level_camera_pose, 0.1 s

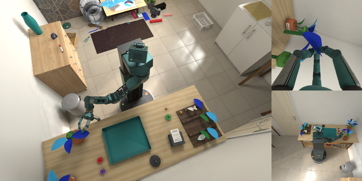R -432 1164 172, -27 -1 -96, -21 -97 7, 1, tips 0 -7 152, 10 6 153, -7 4 152. Base. Camera 1478, -1 92 40, 100 1 0
R392791293473499404479403507001t500500500i500500500m500500500 B500500500

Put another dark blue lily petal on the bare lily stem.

R379792302462500407477403509000t499508495i486494493m508494495
